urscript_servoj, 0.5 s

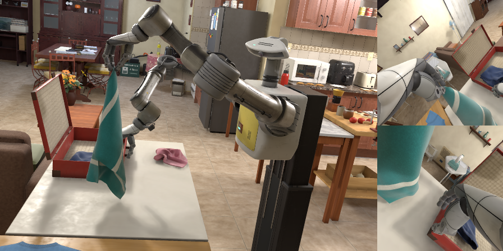R joints 87 59 -95 109 -132 56 -96, 624 -163 142, 5 1 -100, 100 7 5, 48, tips 13 18 134, 25 83 135, 7 83 135, -11 83 131. L joints 104 53 -63 103 79 -74 53, 675 31 559, 16 -7 -98, -88 43 -18, 0, tips 18 -47 132, 25 -63 135, 7 -63 134, -11 -58 131. Torso joints 730. Base. Camera 719 1344 762, -24 -93 -29, -97 21 11
servoj([1.5143, 1.0236, -1.6592, 1.9023, -2.2978, 0.9725, -1.6740]) # right
rq_move(136) # right
set_thumb([0.013, 0.018, 0.134]) # right
set_index([0.025, 0.083, 0.135]) # right
set_middle([0.007, 0.083, 0.135]) # right
set_ring([-0.011, 0.083, 0.131]) # right
servoj([1.8196, 0.9172, -1.0958, 1.7993, 1.3740, -1.2963, 0.9189]) # left
rq_move(255) # left
set_thumb([0.018, -0.047, 0.132]) # left
set_index([0.025, -0.063, 0.135]) # left
set_middle([0.007, -0.063, 0.134]) # left
set_ring([-0.011, -0.058, 0.131]) # left
set_torso([0.730])
set_base([0.000, 0.000, 0.0000])

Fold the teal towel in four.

servoj([1.4497, 0.9842, -1.6734, 1.8775, -2.3886, 0.9585, -1.6219]) # right
set_middle([0.007, 0.082, 0.135]) # right
servoj([1.8145, 0.9188, -1.0984, 1.8094, 1.3672, -1.2929, 0.9269]) # left
set_thumb([0.018, -0.056, 0.129]) # left
set_index([0.023, -0.054, 0.132]) # left
set_middle([0.006, -0.059, 0.133]) # left
set_torso([0.769])
set_base([0.000, 0.000, -0.0004])
